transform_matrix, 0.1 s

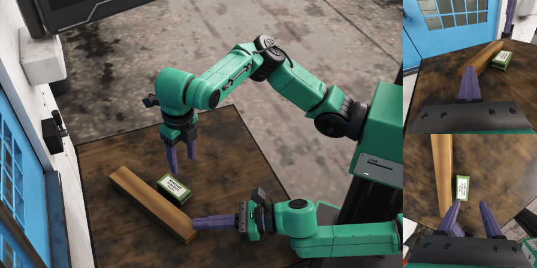R 376 -489 114, 1 0 -100, -96 29 -1, 47. L 474 -403 41, 35 -91 -23, -93 -36 0, 0. Camera 901 -151 847, -61 -33 -72, -44 90 -4
right matrix: -0.290 -0.957 0.009 0.376 -0.957 0.290 0.001 -0.489 -0.004 -0.009 -1.000 0.114; gripper: 0.047
left matrix: 0.081 -0.934 0.348 0.474 -0.212 -0.358 -0.910 -0.403 0.974 0.000 -0.227 0.041; gripper: 0.000

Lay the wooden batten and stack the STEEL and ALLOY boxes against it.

right matrix: -0.290 -0.957 0.006 0.377 -0.957 0.290 0.003 -0.490 -0.005 -0.005 -1.000 0.113
left matrix: 0.085 -0.935 0.345 0.474 -0.221 -0.356 -0.908 -0.404 0.972 0.001 -0.237 0.037
